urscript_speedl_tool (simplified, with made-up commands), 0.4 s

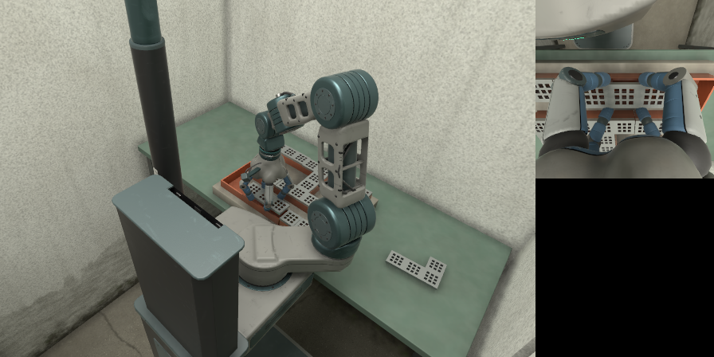R 42 767 793, 0 100 0, -8 0 100, 68, tips 0 -44 156, 44 0 157, 0 43 157, -43 0 157. Base. Camera 857, 4 66 75, 100 -6 0

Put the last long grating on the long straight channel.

speedl(in_tool([0.000, 0.000, 0.038, 0.00, 0.00, 0.00]), a=5)
rq_move(171)
set_thumb([0.000, 0.000, 0.000])
set_index([0.000, -0.003, 0.000])
set_middle([0.000, 0.000, 0.000])
set_ring([0.000, -0.003, 0.000])
set_base([0.000, 0.000, 0.000])
